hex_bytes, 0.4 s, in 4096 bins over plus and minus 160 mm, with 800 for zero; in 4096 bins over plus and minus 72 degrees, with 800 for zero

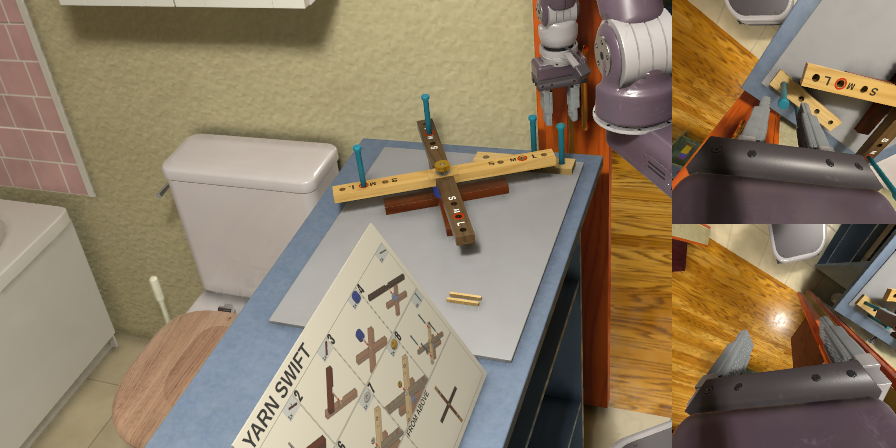R 590 767 1627, 0 100 0, -96 0 -30, 94. L 293 943 1630, 0 100 0, -99 0 -11, 39. Base. Camera 1078, -9 57 82, 99 16 0

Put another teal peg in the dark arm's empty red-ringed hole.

8008008008008008000007FD7FE92B8067FF800955800800800
